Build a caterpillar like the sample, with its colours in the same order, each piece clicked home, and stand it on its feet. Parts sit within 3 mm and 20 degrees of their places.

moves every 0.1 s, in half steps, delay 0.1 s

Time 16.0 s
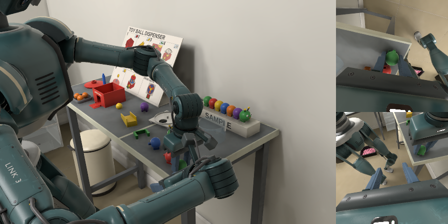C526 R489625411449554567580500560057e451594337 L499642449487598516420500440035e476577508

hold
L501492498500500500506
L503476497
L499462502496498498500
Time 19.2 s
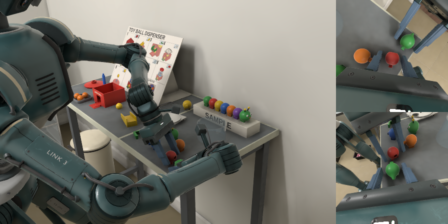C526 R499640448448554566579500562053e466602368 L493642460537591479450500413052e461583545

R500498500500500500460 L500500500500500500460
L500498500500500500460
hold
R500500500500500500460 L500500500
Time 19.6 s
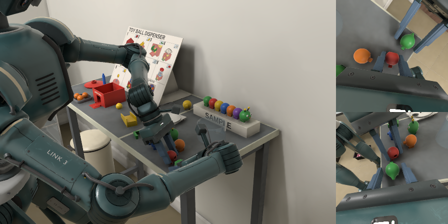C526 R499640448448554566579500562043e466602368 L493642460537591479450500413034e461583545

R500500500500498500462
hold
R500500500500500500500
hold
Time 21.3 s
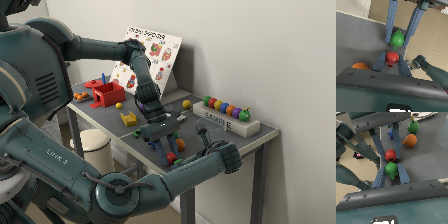C526 R499640448448554566578500562033e467601369 L493642457526590467422500438034e461581547

R500502500 L500504496
L501502489500498500500
L504502486
L508502488
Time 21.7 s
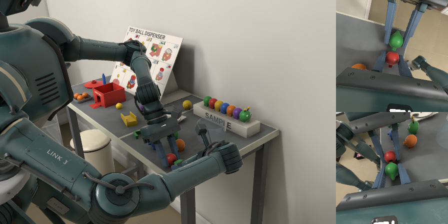C526 R499640448448554566578500562033e467602369 L493642455527590467422500438034e462581546

L509502489
L509502489
R494502508502498501500 L510500487499500497500
R489500515 L509496489e508494493
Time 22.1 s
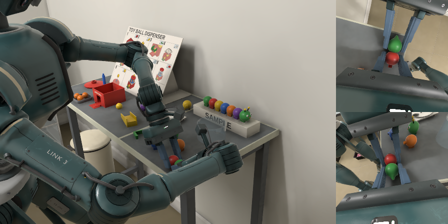C526 R499640448448554566578500562033e467602369 L494642453527590467422500437034e463581544

R484500521504496502500 L511494485495502496500
R479500528505494502500 L513490482
R474500532505494502500 L515488481494502493500
R473498534 L517488477493502492500
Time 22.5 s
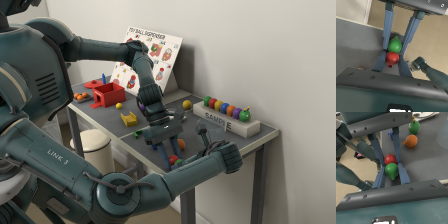C526 R499640449447554565577500563033e467602369 L494642453526591467422500438034e464580543

hold
hold
R483500523 L514492480494502495500
R490502513504500502500 L508496486495502498500
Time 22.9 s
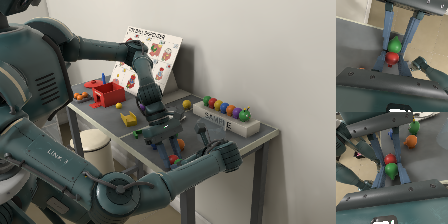C526 R498639449447554565577499563033e467602369 L494642453527591467422501438034e464580543

R495502506502502501500 L506500492496502498500
R500504500500502500500 L501502498498500499500
R500502500 L497502501
L496502505
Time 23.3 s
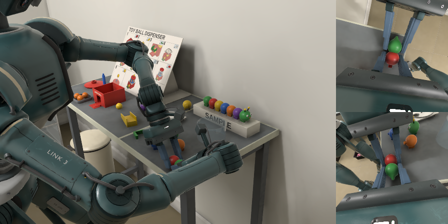C526 R499640448448554566578499563033e467602369 L495642453527590467421501438034e464581543

L495502506
R503502499
hold
hold
L497502503501500503512
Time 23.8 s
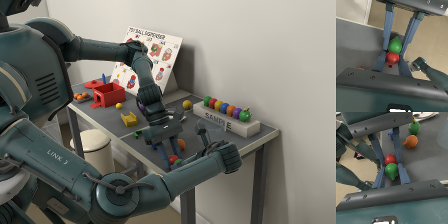C526 R498640449447554566578500563033e467602369 L494642453527590466421500438034e463581544

hold
hold
hold
L499490502500498500510
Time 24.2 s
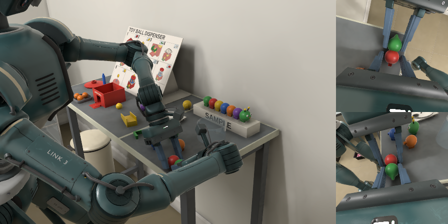C526 R499640449448554566578500562033e467602369 L494642454526591467421500438046e463581544

L498474505
L498460519500494500500
L500448538502482501500
L503450556504468502500
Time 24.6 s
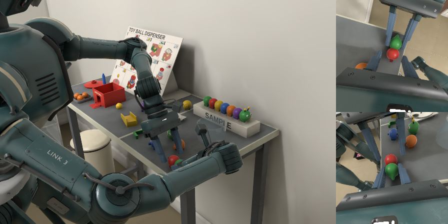C526 R499640449448554566578499562033e467602369 L493636457528591468424500435056e462578546

L510464569503456503500e478476534
L515480577502450505500e475476535
L516488580502448505500e473484534
L516494580502448505500
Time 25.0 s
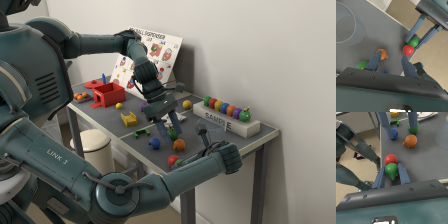C526 R499640448448554566578499562033e467602369 L496629474534592482454500411056e456572556

L517496583502446505500
L515498582502446505500
L515498582502446505500
L516498580502448505500
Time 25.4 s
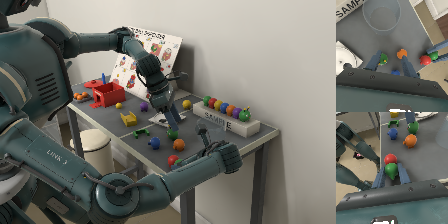C526 R499640448448554566578499562033e467602369 L499628490535593495488499401056e451572560

L515498582500446504500
L514496579499448506500
L513498578499448506500e478486519
L513498578498448504500
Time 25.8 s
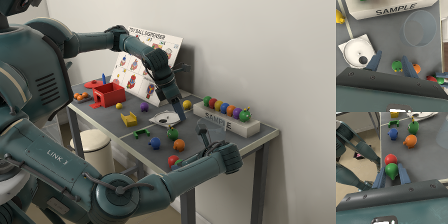C526 R499640448448554566578500562033e467602369 L502627510529595510533500406056e445570566

L513496578498448504500
L513496578498448505500
L513496578498446505500
L512498576497448503500
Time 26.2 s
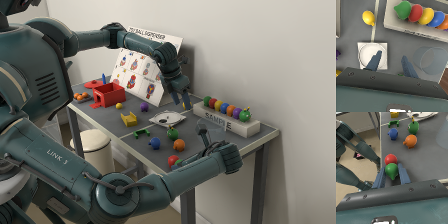C526 R499640448448554566578500562033e467602369 L505626524522596517563500423056e441569568

L513496576497448503500
L512498576497448503500
L512500576497448503500
L511504571495450502500
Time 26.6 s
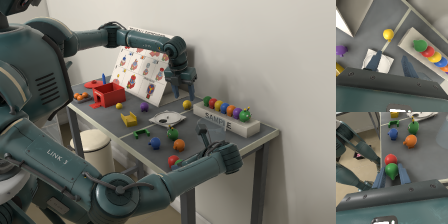C526 R499640448448554566578500562033e467602369 L507626541511597522589500454056e438568570

L512512569495450502500
L509520552497460501500
L505524527498474499500
L501520507500488500500
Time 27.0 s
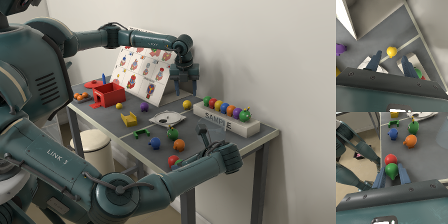C526 R499640448448554566578500562033e467602369 L509629554503598521599500485056e438569570

hold
L500502500
hold
hold
L502514501e503496499
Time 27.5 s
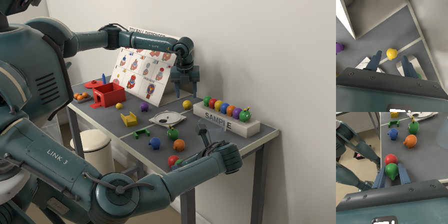C526 R499640448448554566578499562033e467602369 L509631554502598521599500488056e438570570

L504530502
L502542501
L500548500
L502538501
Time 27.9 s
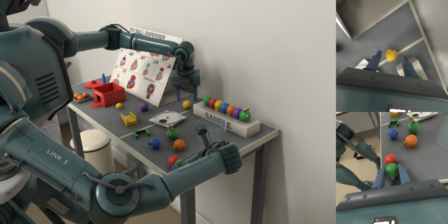C526 R499640448448554566578499562033e467601369 L509636555502598521599500488056e439571569

L500524500
L500512500
hold
hold
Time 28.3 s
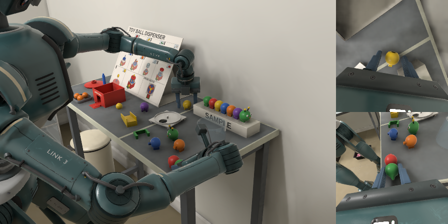C526 R499640448448554566578499562033e467601369 L509642555502598521599500488056e440573568

L500500500500500500460
L500500500500500500460
L500500500500500500460
L500500500500500500460
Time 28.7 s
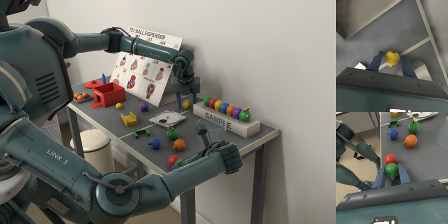C526 R499640448448554566578499562033e467601369 L509642555502598521599500488045e440573568

L500500500500500500464
hold
hold
hold
L502482501
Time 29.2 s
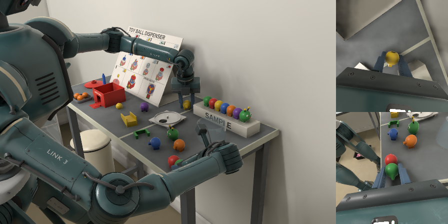C526 R499640448448554566578499562033e467601369 L509642555502598521599500488034e440573568

L501464498500502500500
L496446485500518500500
L493438468500538500500
L488448449500548500500
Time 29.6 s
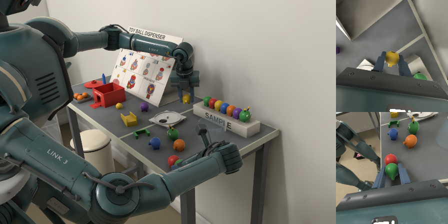C526 R499640448448554566578499562033e467601369 L509632551506598520597500474034e438569570

L484464433500552500500
L482480424500552500500
L481490421499552502500
L480496418499554502500
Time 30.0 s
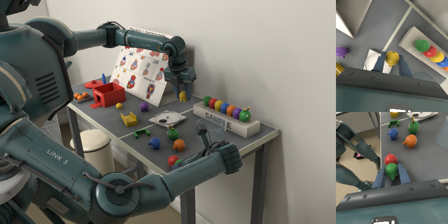C526 R499640448448554566578499562033e467601369 L505626536513598517579500439034e437568570

L479498416500554500500
L478498418500554500500e518496490
L480498418500554500500
L480496418500552500500
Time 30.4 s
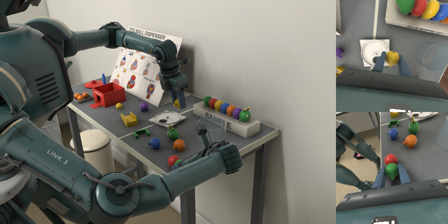C526 R499640448448554566578499562033e467602369 L501625520518598511553500415034e440568569

L478496418500552500500
L478498418499552502500
L478498418499554502500
L478496418500554500500
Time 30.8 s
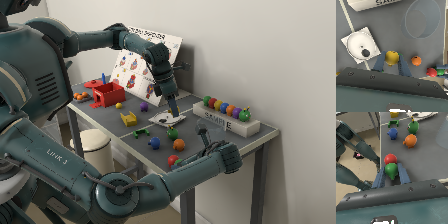C526 R499640448448554566578499562033e467602369 L496625502520598503516500401034e446569565

L478496418500554500500
L476498417500552500500
L477500419500552500500e538500465
L477504421500552500500e538500460
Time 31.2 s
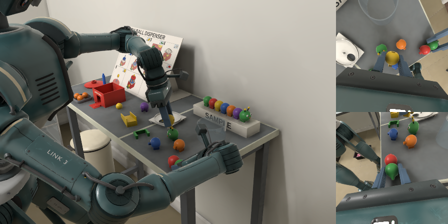C526 R499640448448554566578499562033e467602369 L491624484520598495475500403034e454571558

L478514422500552500500e537506458
L481534430500552500500
L487550441498554499500
L493562462498550499500
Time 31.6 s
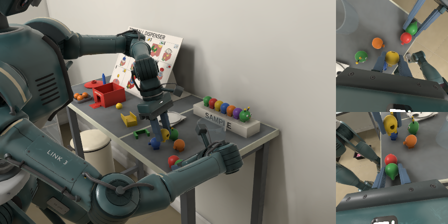C526 R499640448448554566578499562033e467602369 L487629468517598488439500421034e462572549

L497564479500542500500
L500552491500526500500
L502534496500510500500
L502516501
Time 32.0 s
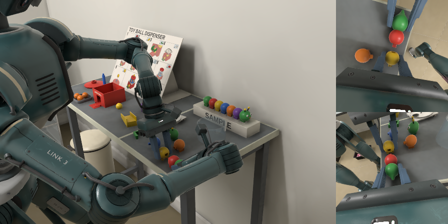C526 R499640448448554566578500562033e467602369 L486641464513598483420500439034e463578545

L502504501500500500500
L499504502
hold
L500504500
L503502497
L508502493500498500500
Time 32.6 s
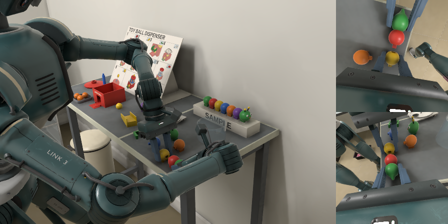C526 R499640448448554566578499562033e467602369 L487642463513598483420500440034e463579545

L511502490
L509502489
L509502489
L509502489
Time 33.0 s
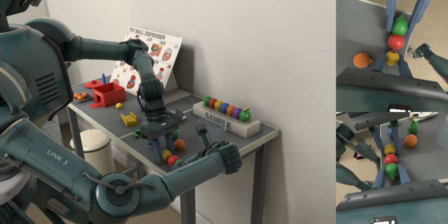C526 R499640448448554566578499562033e467602369 L488642461513598483420500439034e465580542

R495502506 L509500489
R489502515502498501500 L509496489497500497500
R484500521504494502500 L511494485495500496500
R479500528 L513492482494500495500
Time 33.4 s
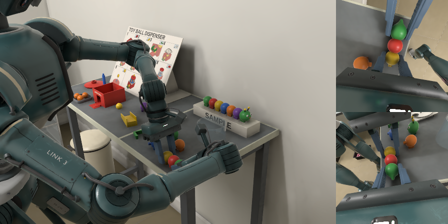C526 R499640448448554566578500562033e467602369 L489642460513598483421500439034e465580541

R475498530505494502500 L516490479
R474498532 L517490477493502492500
hold
hold
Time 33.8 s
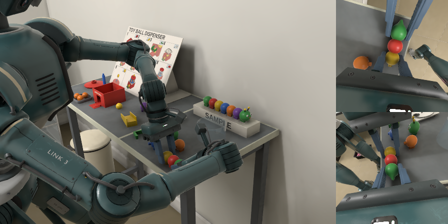C526 R498640449447555565578499563033e467602369 L489642460513598484421501439034e465580541

R481500522505496504500 L513492482494502495500
R490500513503500503500 L510496487495502498500
R495502506502502501500 L506500492498500499500
R500502500500502500500 L501502498
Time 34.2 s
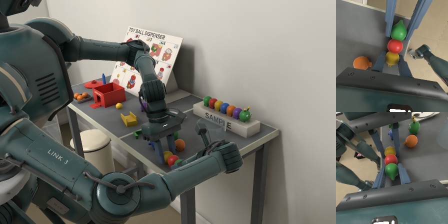C526 R499640449447554565578500563033e467602369 L490642460513598483421500439034e465580541

R500502500 L497502503500500500500
L495500506
hold
hold
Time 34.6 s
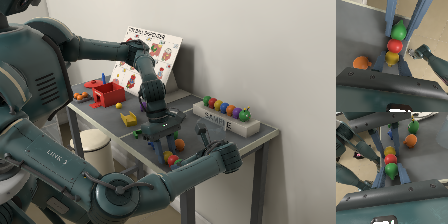C526 R498640449448554566578500562033e467602369 L489642460513598483421500439034e465580542

hold
L498500504500500500512
hold
hold
L500500500
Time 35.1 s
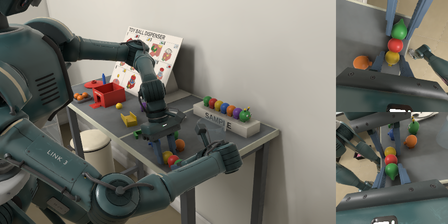C526 R498640449448554566578500562033e467602369 L489642461513598483421500439044e465580542

L499492502500500500510
L497480503
L495466511502494501500
L492456523503486503500
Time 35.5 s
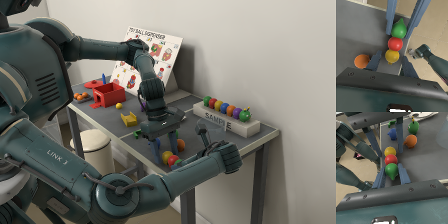C526 R499640449448554566578500562033e467602369 L488639461513598483421500439056e464578543

L489460530503474503500
L489474530505462504500e495480515
L487486529505452509500
L487490529507450510500
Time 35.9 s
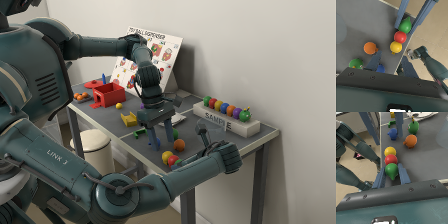C526 R499640449448554566578500562033e467602369 L486632467514598488434500425056e463575546

L489492530505450509500
L489494528505450509500
L487496529504448511500
L487496529502450510500
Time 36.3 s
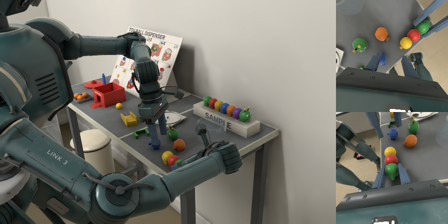C526 R499640449448554566578500562033e467602369 L484630473510599496466500406056e462574548

L487496529500450509500
L487498529499450511500
L488502525499458511500
L491506520499470506500
